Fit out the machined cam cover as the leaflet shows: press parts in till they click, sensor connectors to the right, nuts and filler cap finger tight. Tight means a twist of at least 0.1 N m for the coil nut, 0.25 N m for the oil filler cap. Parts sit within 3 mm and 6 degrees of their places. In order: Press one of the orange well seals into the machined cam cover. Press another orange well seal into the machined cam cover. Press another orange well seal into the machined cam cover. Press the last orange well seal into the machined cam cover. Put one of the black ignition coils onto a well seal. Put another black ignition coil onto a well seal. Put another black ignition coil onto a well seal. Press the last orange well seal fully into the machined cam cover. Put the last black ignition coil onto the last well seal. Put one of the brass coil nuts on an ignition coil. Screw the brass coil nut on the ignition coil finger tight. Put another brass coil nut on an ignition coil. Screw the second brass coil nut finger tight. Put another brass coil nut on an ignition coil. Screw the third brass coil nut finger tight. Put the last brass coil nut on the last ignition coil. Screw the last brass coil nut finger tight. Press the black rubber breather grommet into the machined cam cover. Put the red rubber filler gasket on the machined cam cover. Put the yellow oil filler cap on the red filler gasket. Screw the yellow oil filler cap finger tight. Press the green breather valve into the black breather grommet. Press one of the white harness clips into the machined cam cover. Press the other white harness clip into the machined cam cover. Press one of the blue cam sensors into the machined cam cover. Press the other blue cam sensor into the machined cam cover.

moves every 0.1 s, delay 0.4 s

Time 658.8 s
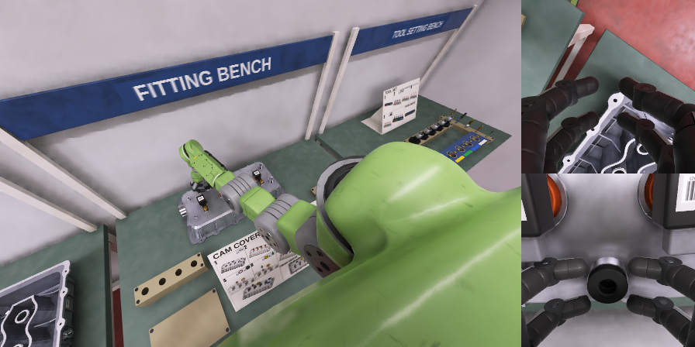C551 R429687373501600500412501453030t519477630i518523631m482523631r482477631e481613317 L378663179500600500452500412016t518516647i518484647m482484647r482517647e447619208 E462552

R548485495e531513486
R555493494e533515485
R556498494e533512484
R556501495
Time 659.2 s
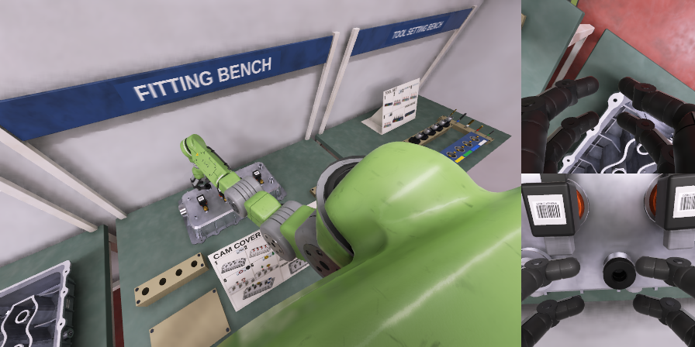C551 R435679372500600501412500453044t519470631i518530631m482530631r482470631e485615315 L378664179500600500452500412016t518516647i518484647m482484647r482517647e447619208 E462552

R556502495
R556503494
R556505494
R555507495499499499500
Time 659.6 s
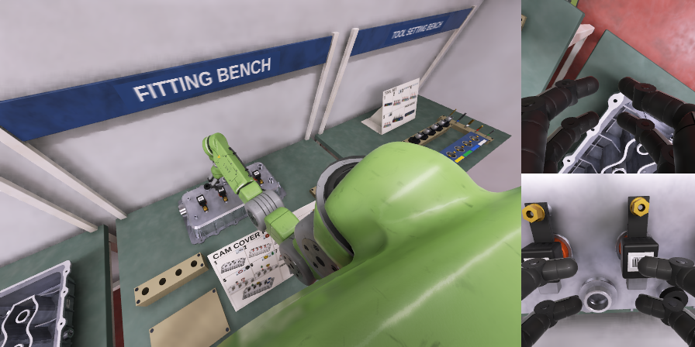C551 R457676370499600501412500453046t519469631i518531631m482531631r482469631e499621307 L378664179500600500452500412016t518516647i518484647m482484647r482517647e447619209 E462552

R555507495
R556507494
R555508494
R555508494
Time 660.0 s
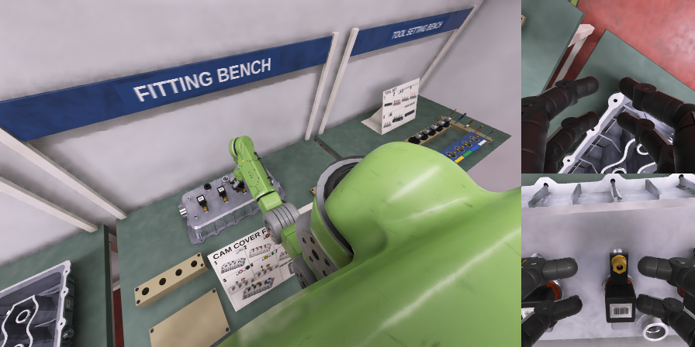C551 R481677368500600501412500453046t519469631i518531631m482531631r482469631e512626299 L378664179500600500452500412016t518516647i518484647m482484647r482517647e447619209 E462552

R556507494
R556507494
R555507494
R555507494
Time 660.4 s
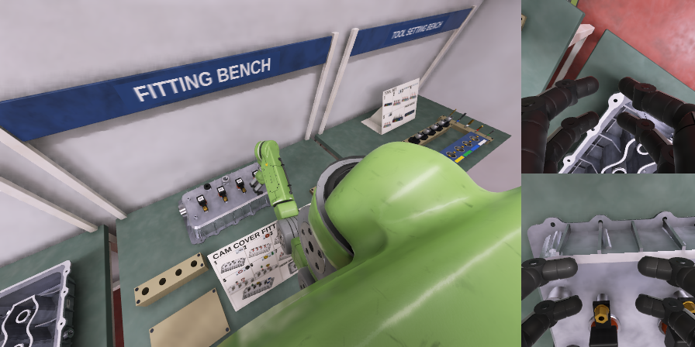C551 R505680365499600500412500452046t519469631i518531631m482531631r482469631e520628291 L378664179500600500452500412016t518516647i518484647m482484647r482517647e447619209 E462552

R555508495500499499500
R555508495
R555507494
R555507494
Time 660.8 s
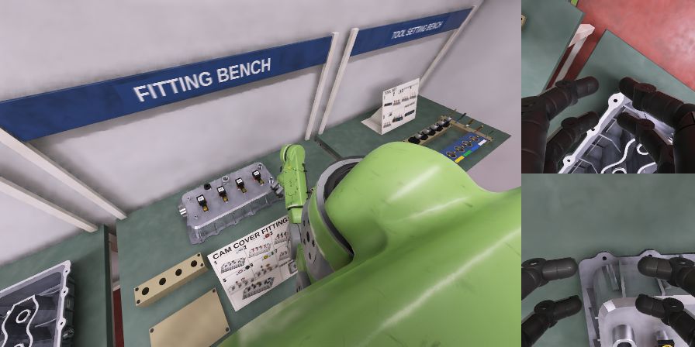C551 R529683362499600500412500452046t519469631i518531631m482531631r482469631e526629286 L378664179500600500452500412016t518516647i518484647m482484647r482517647e446619209 E462552

R556507494e513496507
R556507495
R555507495
R555507494
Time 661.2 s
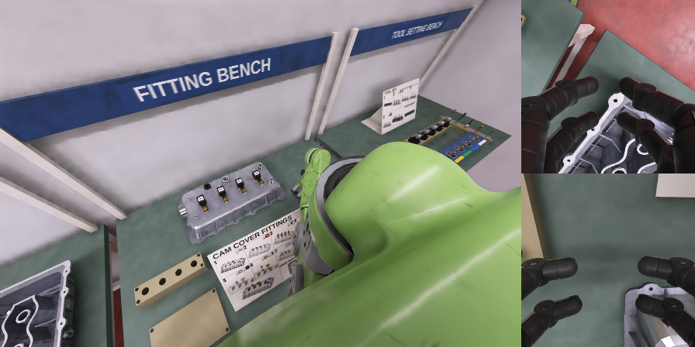C551 R553686360499600500412499452046t519469631i518531631m482531631r482469631e531629286 L378664179500600500452500412016t518516647i518484647m482484647r482517647e446619209 E462552

R554508494500499499500
R554508495
R555508495
R555508494
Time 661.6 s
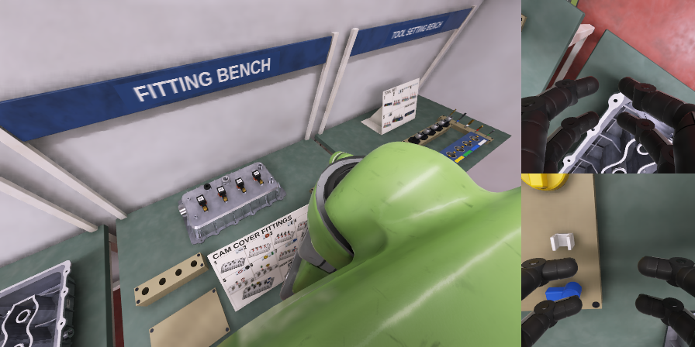C551 R577690357499600500412499452046t519469631i518531631m482531631r482469631e538628290 L378664179500600500452500412016t518516647i518484647m482484647r482517647e446619209 E462552

R553507494
R551507495
R541506496
R529503497
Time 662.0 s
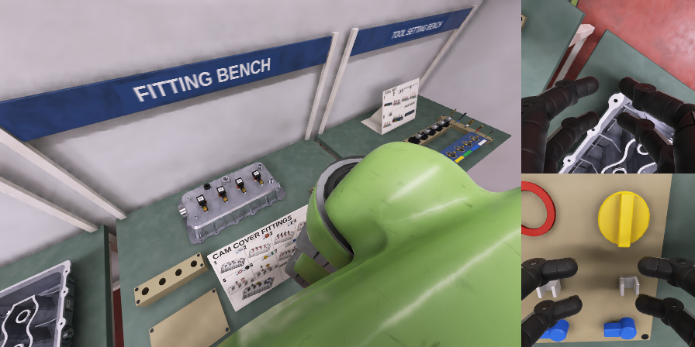C551 R600693355499600500413499451046t519469631i518531631m482531631r482469631e549626296 L378664179500600500452500412016t518516647i518484647m482484647r482517647e446619209 E462552

R514501498
hold
hold
R499499499
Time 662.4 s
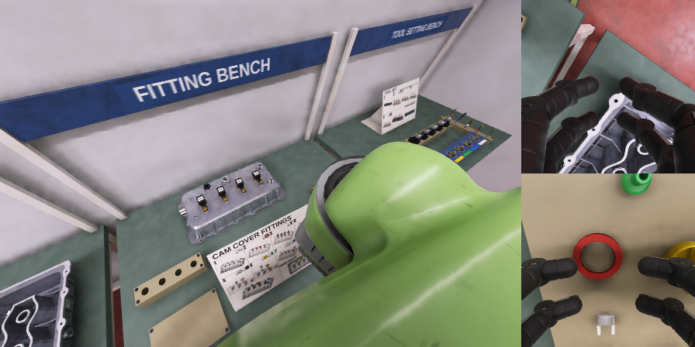C551 R620697353499600499413499451046t519469631i518531631m482531631r482469631e562622302 L378664179500600500452500412016t518516647i518484647m482484647r482517647e446619209 E462552

hold
hold
hold
R499500499
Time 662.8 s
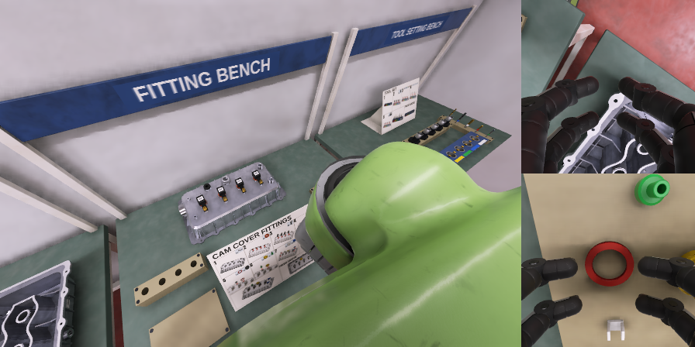C551 R622697352500600500413500451046t519469631i518531631m482531631r482469631e565621303 L378664179500600500452500412016t518516647i518484647m482484647r482517647e446619209 E462552

hold
hold
hold
R499506499
